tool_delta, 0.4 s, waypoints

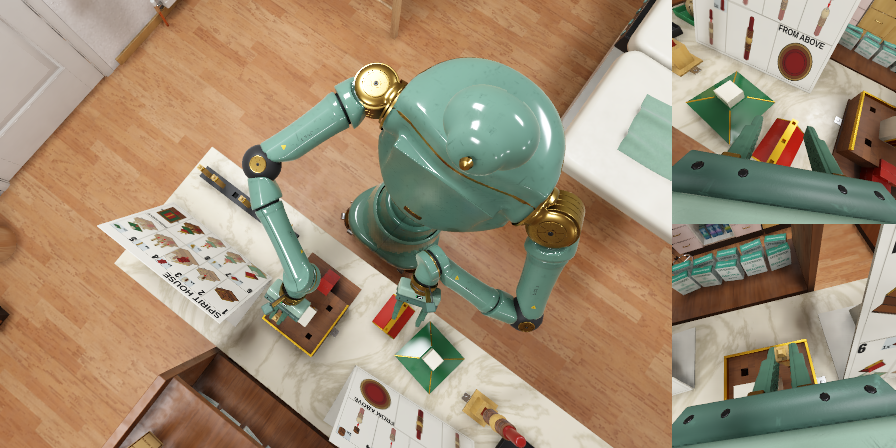R -166 1158 -82, -39 76 -52, -80 0 60, 15. L 199 1163 -84, -23 67 -71, -95 0 30, 58. Base. Camera 2166, 0 99 16, 100 0 0

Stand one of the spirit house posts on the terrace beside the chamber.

R493500504500499500485 L500501500500500500501 B500500500
